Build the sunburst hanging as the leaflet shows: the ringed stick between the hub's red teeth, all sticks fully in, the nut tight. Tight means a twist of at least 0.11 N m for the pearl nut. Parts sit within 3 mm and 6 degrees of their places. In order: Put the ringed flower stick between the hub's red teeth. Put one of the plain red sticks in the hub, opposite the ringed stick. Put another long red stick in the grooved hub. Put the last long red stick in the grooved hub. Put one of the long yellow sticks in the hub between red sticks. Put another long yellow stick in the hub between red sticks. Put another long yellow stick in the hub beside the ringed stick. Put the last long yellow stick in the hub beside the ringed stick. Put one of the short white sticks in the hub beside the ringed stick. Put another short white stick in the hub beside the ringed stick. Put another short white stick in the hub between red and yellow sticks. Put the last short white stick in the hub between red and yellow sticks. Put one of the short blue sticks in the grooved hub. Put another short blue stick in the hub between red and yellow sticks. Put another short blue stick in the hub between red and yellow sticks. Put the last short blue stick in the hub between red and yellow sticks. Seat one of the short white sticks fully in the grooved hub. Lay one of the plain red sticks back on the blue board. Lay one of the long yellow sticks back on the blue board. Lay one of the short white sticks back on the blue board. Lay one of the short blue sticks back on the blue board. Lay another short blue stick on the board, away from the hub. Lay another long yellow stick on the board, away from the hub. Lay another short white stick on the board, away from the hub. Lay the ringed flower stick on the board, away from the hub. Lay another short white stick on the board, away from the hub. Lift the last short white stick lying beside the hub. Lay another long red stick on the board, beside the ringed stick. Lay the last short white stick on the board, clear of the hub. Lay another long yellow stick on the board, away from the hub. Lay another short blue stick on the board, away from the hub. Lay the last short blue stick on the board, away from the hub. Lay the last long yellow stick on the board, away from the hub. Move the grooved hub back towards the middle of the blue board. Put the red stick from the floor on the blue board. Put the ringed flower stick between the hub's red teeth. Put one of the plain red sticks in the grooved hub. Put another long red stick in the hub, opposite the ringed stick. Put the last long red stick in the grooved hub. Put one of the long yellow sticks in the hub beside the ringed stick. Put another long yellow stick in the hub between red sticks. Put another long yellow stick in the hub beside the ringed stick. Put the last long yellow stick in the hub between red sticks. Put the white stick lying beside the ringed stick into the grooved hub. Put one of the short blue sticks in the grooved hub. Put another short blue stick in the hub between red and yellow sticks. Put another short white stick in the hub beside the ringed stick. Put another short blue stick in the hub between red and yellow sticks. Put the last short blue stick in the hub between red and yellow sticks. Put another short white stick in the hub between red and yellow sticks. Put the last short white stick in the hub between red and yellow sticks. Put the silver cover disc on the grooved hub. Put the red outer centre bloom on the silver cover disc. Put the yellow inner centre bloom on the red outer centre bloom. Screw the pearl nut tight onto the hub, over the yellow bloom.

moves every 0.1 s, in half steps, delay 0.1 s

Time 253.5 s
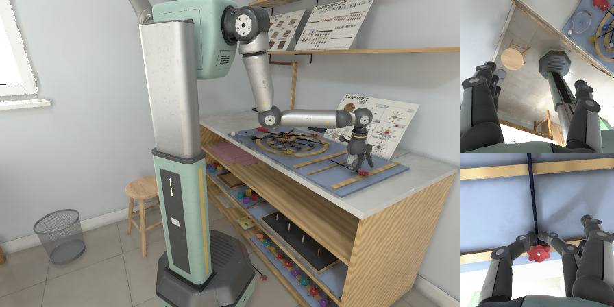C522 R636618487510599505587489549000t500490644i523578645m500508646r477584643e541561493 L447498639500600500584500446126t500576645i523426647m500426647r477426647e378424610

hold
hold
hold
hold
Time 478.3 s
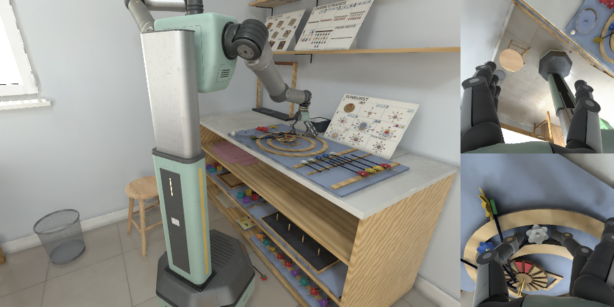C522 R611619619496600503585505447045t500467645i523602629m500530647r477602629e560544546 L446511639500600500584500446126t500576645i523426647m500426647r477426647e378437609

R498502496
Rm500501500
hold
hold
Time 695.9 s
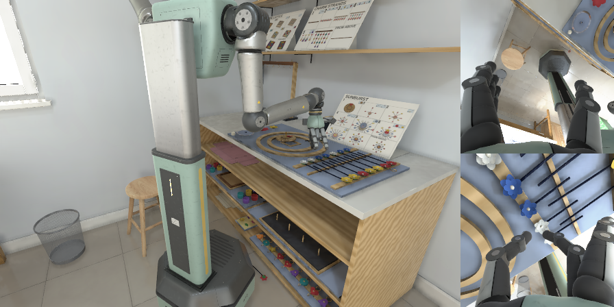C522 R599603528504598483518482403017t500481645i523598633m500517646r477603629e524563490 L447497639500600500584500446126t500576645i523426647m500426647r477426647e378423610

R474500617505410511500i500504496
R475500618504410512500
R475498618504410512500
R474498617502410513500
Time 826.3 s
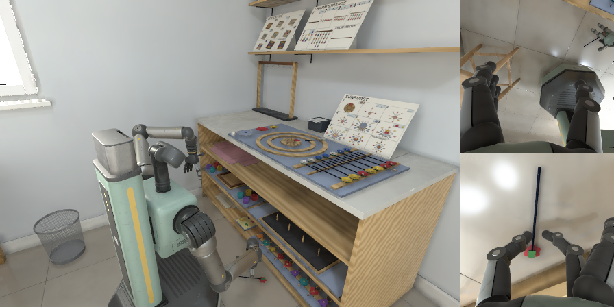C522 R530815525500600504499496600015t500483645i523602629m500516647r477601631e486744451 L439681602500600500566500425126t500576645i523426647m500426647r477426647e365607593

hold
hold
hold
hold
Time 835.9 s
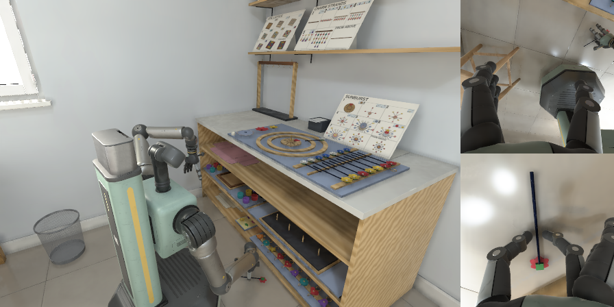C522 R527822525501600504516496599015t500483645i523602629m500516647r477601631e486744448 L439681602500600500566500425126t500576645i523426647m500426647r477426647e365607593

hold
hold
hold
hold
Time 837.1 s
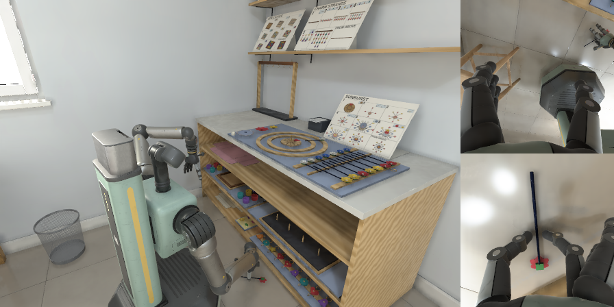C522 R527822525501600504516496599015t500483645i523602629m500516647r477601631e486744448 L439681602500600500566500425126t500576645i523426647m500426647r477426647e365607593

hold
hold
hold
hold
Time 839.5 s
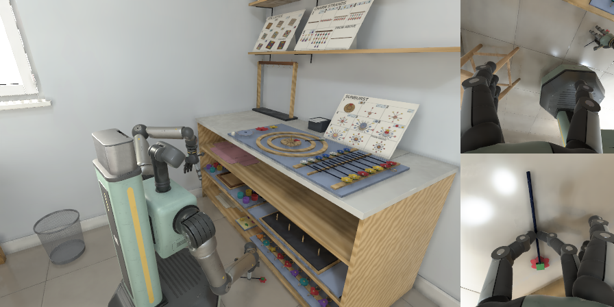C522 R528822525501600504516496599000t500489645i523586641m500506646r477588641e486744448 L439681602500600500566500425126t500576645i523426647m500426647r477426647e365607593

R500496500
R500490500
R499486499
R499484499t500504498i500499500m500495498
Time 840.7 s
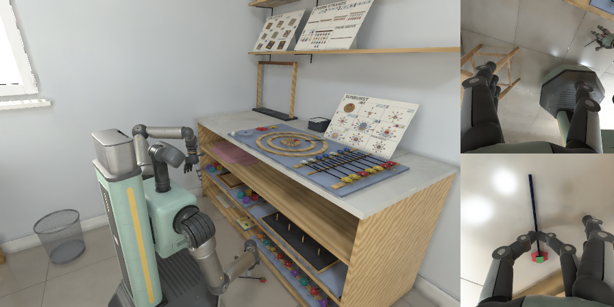C522 R527817524501600504516496599000t500491645i523579645m500504646r477589640e483744449 L439681602500600500566500425126t500576645i523426647m500426647r477426647e365607593

Ri500508496r500501499
Ri500508495r500506496
Ri500506496
hold
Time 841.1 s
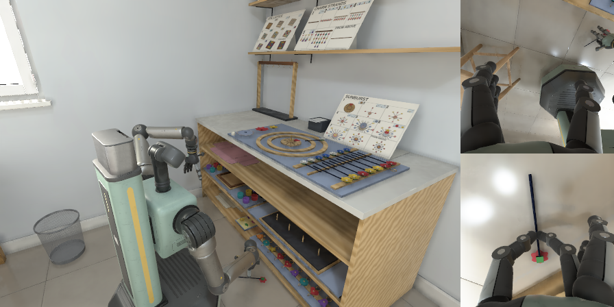C522 R528817524501600504516496599000t500490645i523588640m500505646r477590639e483744449 L439681602500600500566500425126t500576645i523426647m500426647r477426647e365607593

Ri500503498r500506496
hold
hold
hold
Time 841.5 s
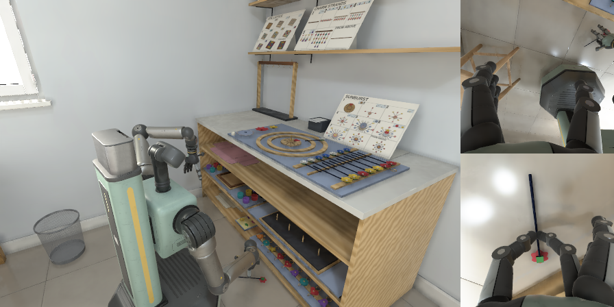C522 R528817524501600504516496599000t500490645i523590638m500505646r477595636e483744449 L439681602500600500566500425126t500576645i523426647m500426647r477426647e365607593

hold
Rt500502499m500497499
Rt500492503i500503498m500509503r500501499
Rt500470507i500507496m500528507r500504497
Rt500447504i500509494m500548505r500506495
Rt500447500i500509493m500554500r500506495
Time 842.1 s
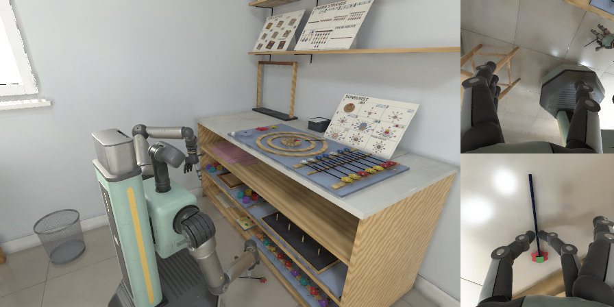C522 R528817524501600504516496599025t500477650i523595635m500520651r477597634e483744449 L439681602500600500566500425126t500576645i523426647m500426647r477426647e365607593

Rt500458495i500506495
Rt500475494m500529494r500502498
Rt500486495m500515495
Rt500491497
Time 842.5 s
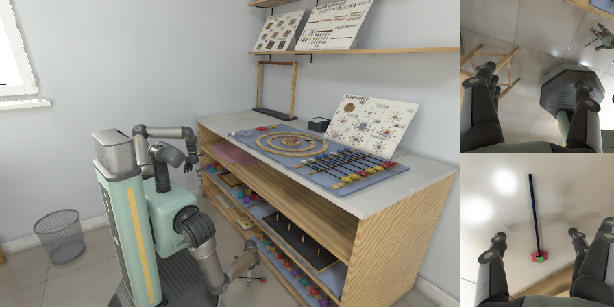C522 R528817524501600504516496599125t500429647i523602630m500571648r477601630e483744449 L439681602500600500566500425126t500576645i523426647m500426647r477426647e365607593

Rt500498498m500501498
R497500500t500503499m500496499
R493502501t500508499m500492500
R490506501t500510499m500490500
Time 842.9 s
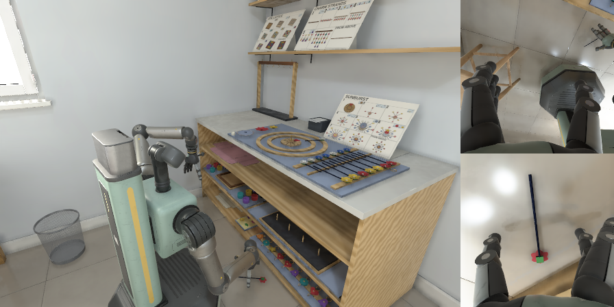C522 R527818524501600504516496599124t500428646i523603629m500570647r477600631e483745449 L439681602500600500566500425126t500576645i523426647m500426647r477426647e365607593

R484508501501498499500t500510499m500489500
R482508501t500509500m500489500
R482508501501498501500t500507500m500489500
R484508501501498501500t500506500m500489500
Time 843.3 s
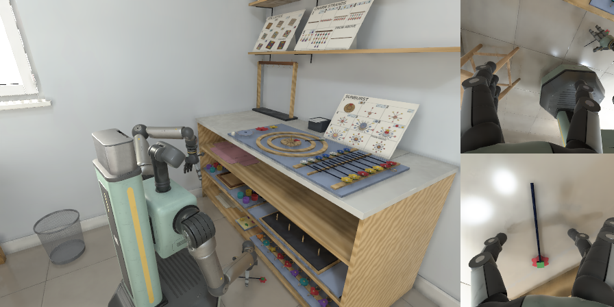C522 R523820525501600505515495599097t500440645i523603629m500555647r477600631e483745447 L439681602500600500566500425126t500576645i523426647m500426647r477426647e365607593

R486508500501498499500t500506500m500489500
R490506501501498499500t500507500m500489496
R493504501t500508499m500489491
Rt500509499m500489487
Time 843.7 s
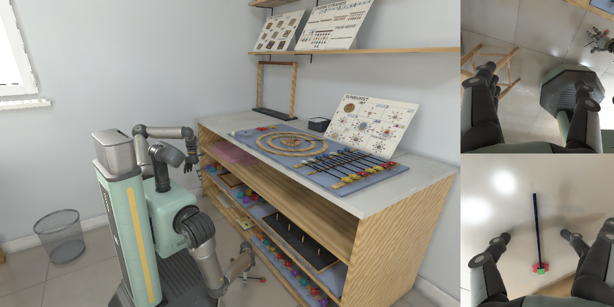C522 R521821525501600505514495599080t500446645i523603629m500543645r477600631e483745446 L439681602500600500566500425126t500576645i523426647m500426647r477426647e365607593

Rt500509498m500490487
Rt500509495m500490492
Rt500509492m500490496
Rt500509489m500490499
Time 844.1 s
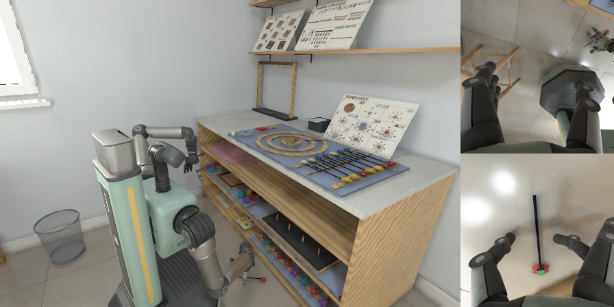C522 R521821525501600505514495599056t500456643i523603629m500530631r477600631e483745445 L439681602500600500566500425126t500576645i523426647m500426647r477426647e366607593

Rt500510487m500490499
Rt500510491m500495500
Rt500508495m500495500
Rt500507499m500495500
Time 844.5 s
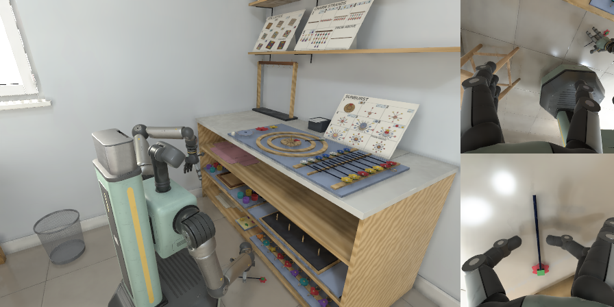C522 R521821525501600505514495599034t500468629i523603629m500520631r477600631e483745445 L439681602500600500566500425126t500576645i523426647m500426647r477426647e366607593

Rt500506500m500496500
Rt500507501
hold
Rt500505500
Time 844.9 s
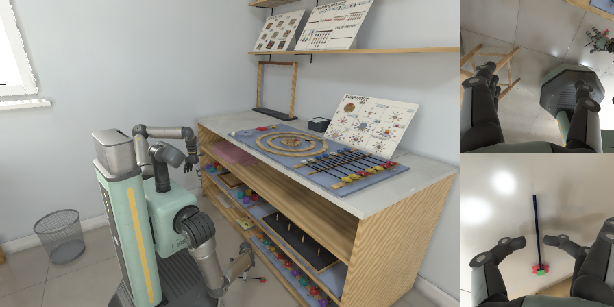C522 R521821525501600505514495599022t500476629i523603629m500516631r477600631e483745445 L439681602500600500566500425126t500576645i523426647m500426647r477426647e366607593

Rt500504500
Rt500504500
R500500500t500500499m500499499
R500506500t500502498i500499501m500495498r500501499
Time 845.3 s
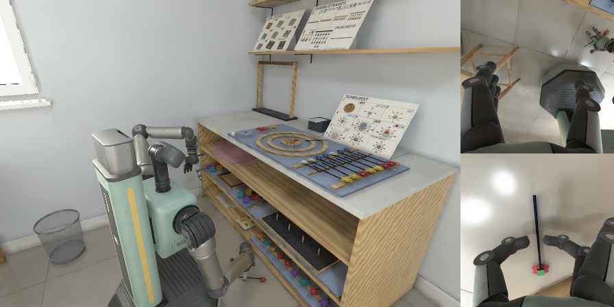C522 R521822525501600505514495599018t500480629i523603629m500516631r477600631e483745445 L439681602500600500566500425126t500576645i523426647m500426647r477426647e366607593

R501512499t500502500i500500499m500499500r500502498
R500516500t500502499i500499500m500498499
R500514500t500502500i500501499m500502501r500504497
R500510500t500501500i500504496m500502501
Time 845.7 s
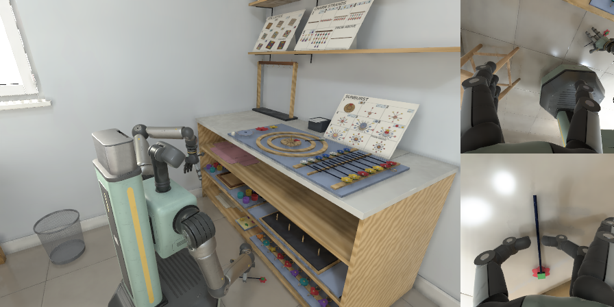C522 R521825525501600505514495599015t500481629i523599632m500514630r477600632e484745445 L439681602500600500566500425126t500576645i523426647m500426647r477426647e365607593

Ri500504496
R500500500r500501499
Ri500504497
hold
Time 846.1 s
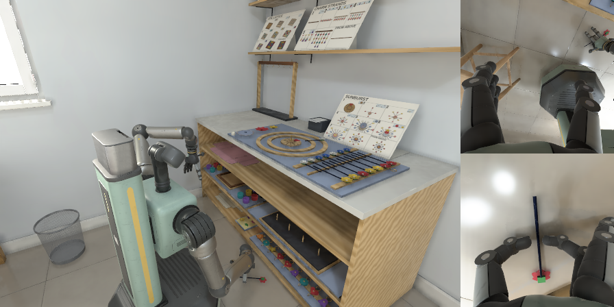C522 R521826525501600505514495599016t500482629i523601631m500515631r477603629e485745445 L439681602500600500566500425126t500576645i523426647m500426647r477426647e365607593

hold
R500500500i500501499
R500502500
R500502500
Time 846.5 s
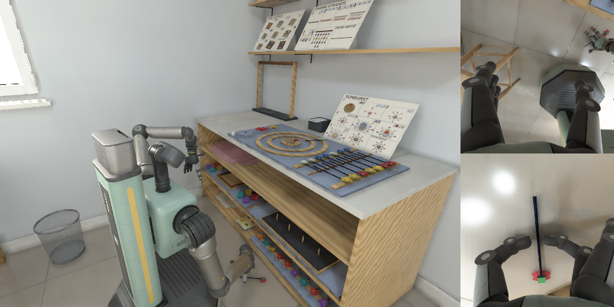C522 R521826525501600505514495599016t500482629i523603629m500516631r477603629e485745445 L439681602500600500566500425126t500576645i523426647m500426647r477426647e365607593

R500502500
R500504500
R500504500
R500504500
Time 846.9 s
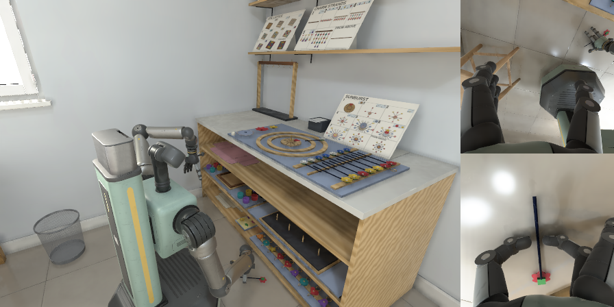C522 R521827525501600505514495599016t500482629i523603629m500516631r477603629e485744445 L439681602500600500566500425126t500576645i523426647m500426647r477426647e365607593

R499504499
R500498500
hold
Rt500500501
hold
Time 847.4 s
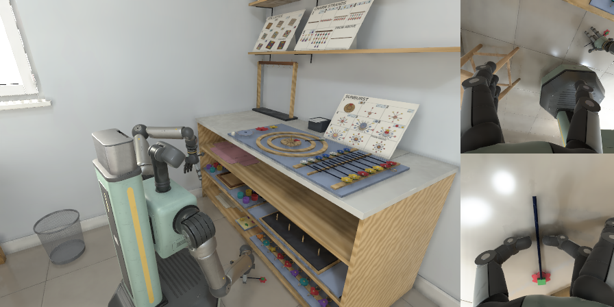C522 R521827525501600505514495599015t500482629i523603629m500515631r477603629e485744445 L439681602500600500566500425126t500576645i523426647m500426647r477426647e366607593

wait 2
Rt500502500m500498500
R499500499t500505500m500495500
hold
Rt500504500m500495500
Rt500504500m500495500
Rm500495500
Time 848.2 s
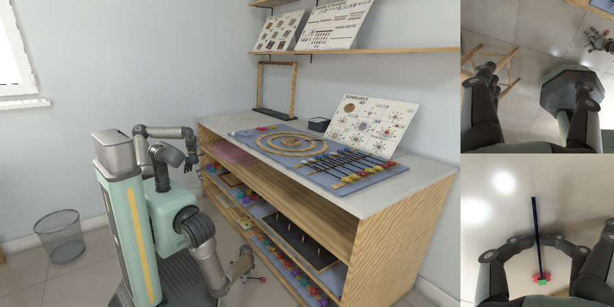C522 R521827525501600505514495599004t500487629i523603629m500509631r477603629e485744445 L439681602500600500566500425126t500576645i523426647m500426647r477426647e366607593

Rt500504500m500495500
Rt500504500m500496500
Rt500500499i500499501m500497498r500499501
Rt500501498i500494505m500495496r500494505
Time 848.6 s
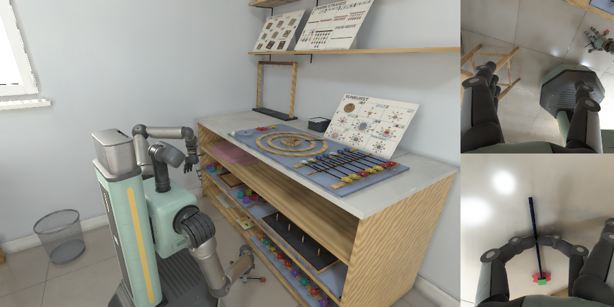C522 R521827525501600505514495599001t500489629i523603629m500507632r477603629e485744445 L439681602500600500566500425126t500576645i523426647m500426647r477426647e366607593

R500502500
Rt500504498i500494505m500494497r500494505
Ri500494505m500495498r500494505
Ri500494505r500494505
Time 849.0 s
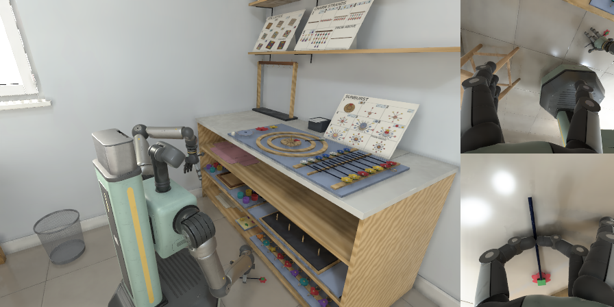C522 R521827525501600505514495599000t500489628i523596635m500506630r477595635e485744445 L439681602500600500566500425126t500576645i523426647m500426647r477426647e366607593

Rt500503499i500493505r500493505
R500498500i500496503r500496503
hold
R499496499
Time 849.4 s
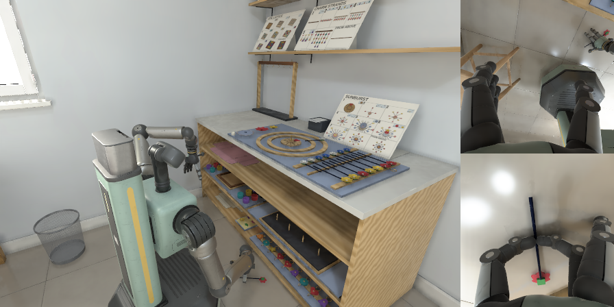C522 R521827525501600506514494599000t500489629i523593638m500506631r477593637e485744445 L439681602500600500566500425126t500576645i523426647m500426647r477426647e366607593

R500488500
R500484500
R501482501
R500480500
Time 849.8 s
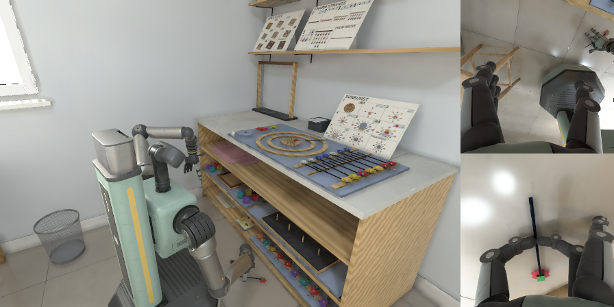C522 R521824525501600505514495599000t500489629i523591639m500506631r477591639e484745445 L439681602500600500566500425126t500576645i523426647m500426647r477426647e366607593

R500480500
R500482500
R500484500
R500484500
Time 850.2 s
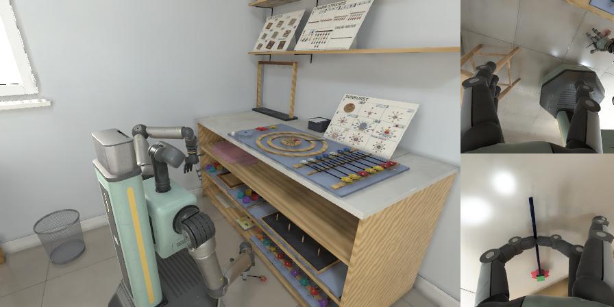C522 R521820525501600505514495599000t500489629i523591639m500506631r477591639e482745446 L439681602500600500566500425126t500576645i523426647m500426647r477426647e366607593

hold
hold
hold
R500496500
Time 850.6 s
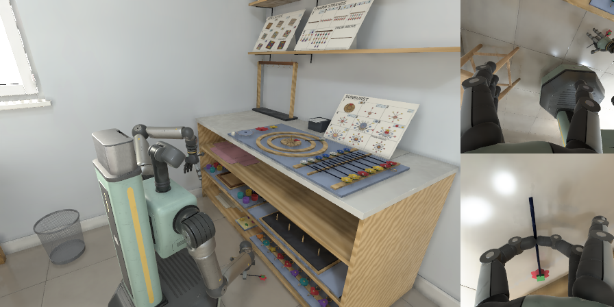C522 R521819525501600505514495599000t500489629i523591639m500506631r477591639e481745446 L439681602500600500566500425126t500576645i523426647m500426647r477426647e366607593

R499494499
R499490499501498501500
R497486497503496500500
R496482496507494499500
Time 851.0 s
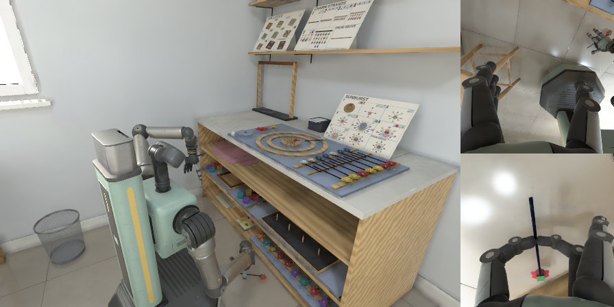C522 R520817524501600507512493599000t500489629i523591639m500506631r477591639e480745446 L439681602500600500566500425126t500576645i523426647m500426647r477426647e366607593

R496480496513494499500
R494480494521494499500
R495480491528492501500
R496480490534492504500
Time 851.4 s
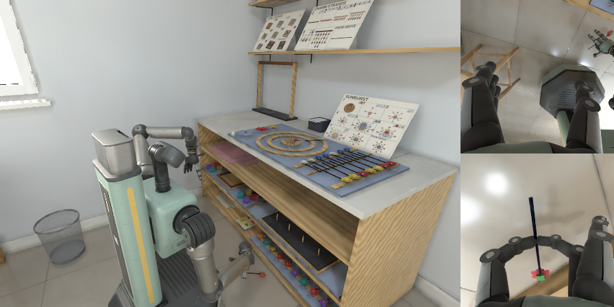C522 R519813523500598521507479598000t500489629i523591639m500505630r477591639e474746439 L439681602500600500566500425126t500576645i523426647m500426647r477426647e366607593

R495480491538492505500
R493480490542492507500
R493480490546492511500
R495484491546494514500
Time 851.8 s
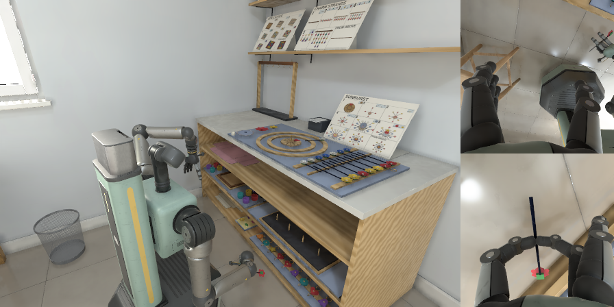C522 R518808522493586550503450587000t500489629i523591639m500505630r477591639e466746433 L439681601500600500566500425126t500576645i523426647m500426647r477426647e366607593

R495488491545496515500
R493494490543496517500
R493496490545498518500e520498475
R495498491545500518500e532496464
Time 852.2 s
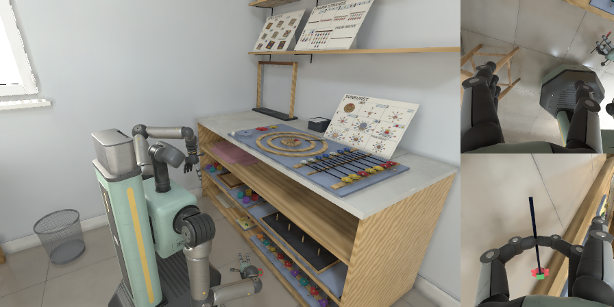C522 R516806521482564575509425566000t500489629i523591639m500505630r477591639e467746429 L439681602500600500566500425126t500576645i523426647m500426647r477426647e366607593

R493500490542500518500e542492463
R495498491543502520500e550492469
R495498491543502520500e554492479
R493500493541504519500e558492492
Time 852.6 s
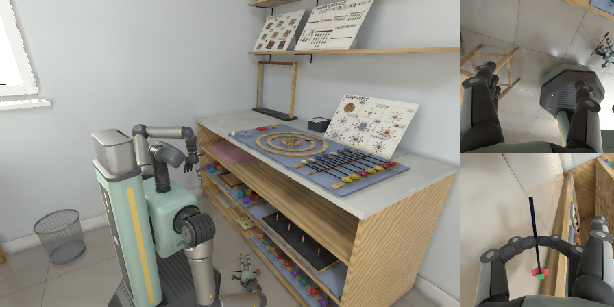C522 R514806519475534591521410539000t500489629i523591639m500505630r477591639e478744422 L439681601500600500566500425126t500576645i523426647m500426647r477426647e366607593

R493498493539506521500e565488505
R494498494535506519500e567488519
R496500496531506518500e567490530
R496500496524506516500
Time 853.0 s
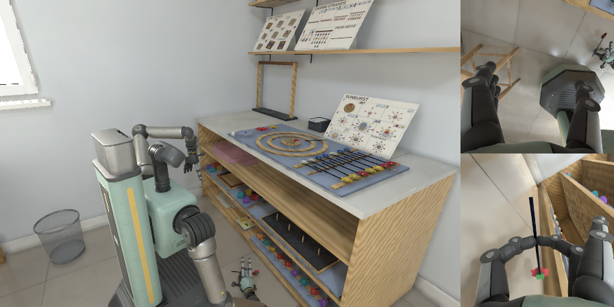C522 R513805518476505597536408514000t500489629i523591639m500505630r477591639e492742425 L439681601500600500566500425126t500576645i523426647m500426647r477426647e366607593

R497498494517504512500e551488534
R500498497513502507500
R501498499507502504500e522492515
R500498500
